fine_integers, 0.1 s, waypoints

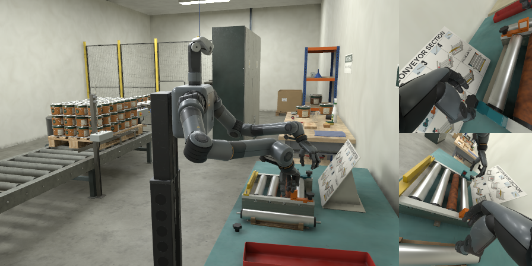R 494 -220 143, -3 0 -100, 51 86 -2, 48, tips 16 15 123, 26 79 125, 6 79 125, -13 40 66. L 642 185 145, -1 0 -100, -74 67 0, 48, tips 16 -15 123, 26 -79 125, 6 -79 124, -13 -40 66. Base. Camera 354 -1618 666, -17 97 -19, 99 17 -1
49427,-22008,14319,-8197,-30070,146,4807,1627,1454,12343,2648,7920,12495,560,7901,12476,-1313,4043,6640,64222,18483,14479,12790,-28637,-29,4793,1635,-1453,12343,2645,-7870,12459,560,-7921,12422,-1311,-4018,6641,0,0,0

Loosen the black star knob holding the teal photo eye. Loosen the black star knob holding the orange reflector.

54018,-19194,15319,-10297,-29506,124,4815,1634,1428,12344,2622,7942,12496,560,7908,12472,-1319,4042,6651,64650,18353,14079,12422,-28853,32,4800,1642,-1429,12343,2627,-7889,12460,560,-7926,12420,-1326,-3994,6630,-12,-1,-4
